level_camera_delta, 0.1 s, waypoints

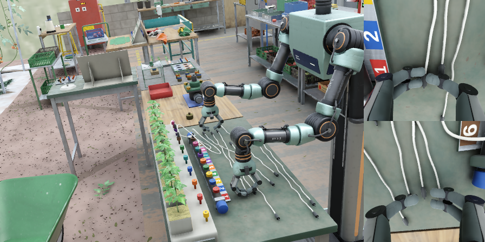R 60 812 1721, -1 100 9, -100 0 -10, 20, tips 0 -19 129, 12 18 131, -12 18 130. L 150 834 1155, 2 100 -8, 99 0 14, 2, tips 0 11 129, 12 -6 131, -12 -10 131. Base. Camera 843, -5 40 92, 99 12 0

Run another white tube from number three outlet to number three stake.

R500500495500500500501t500500500i500500500m500500500 L500499495501500501498t500484489i500515491m500515491 B500500500
